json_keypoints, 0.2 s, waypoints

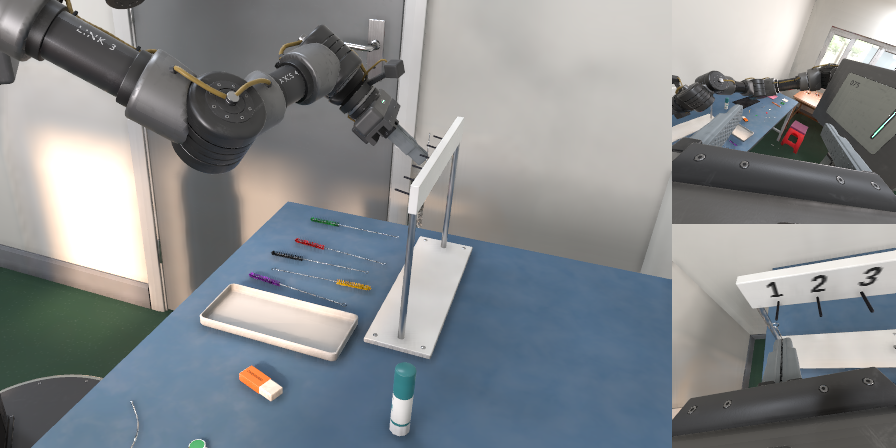R 728 -271 190, 65 -41 -64, -53 -85 -1, 1. L 428 107 465, -34 -94 -7, -94 33 11, 110. Camera 239 -1139 587, 32 82 -48, 94 -35 3
{"right": {"points": [649.6, -221.8, 266.7, 733.6, -261.9, 190.3, 722.7, -279.3, 190.2]}, "left": {"points": [467.8, 219.3, 473.2, 366.5, 127.8, 472.1, 488.5, 85.3, 457.7]}}

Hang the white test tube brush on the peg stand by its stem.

{"right": {"points": [653.0, -225.0, 265.6, 736.8, -265.3, 189.1, 726.2, -282.2, 189.0]}, "left": {"points": [467.7, 219.5, 473.2, 366.4, 128.0, 472.1, 488.5, 85.5, 457.7]}}
